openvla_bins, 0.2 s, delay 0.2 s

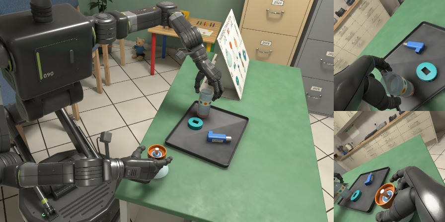R -34 133 894, 37 -23 90, 91 30 -30, 54, tips 15 0 125, 15 94 125, 6 44 74, -10 40 66, -21 39 60. L 154 -68 1134, -6 79 61, -82 -39 42, 61, tips 15 -9 125, 24 -85 125, 6 -85 125, -10 -40 67, -21 -39 60. Base. Camera 729, 6 -79 -61

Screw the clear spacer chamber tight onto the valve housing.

128 128 128 128 128 128 127 128 128 128 128 127 128 128 128 128 128 128 128 128 128 128 128 128 128 128 128 128 134 128 128 128 128 128 128 128 128 128 128 128 128 128 128 128 128 128 128
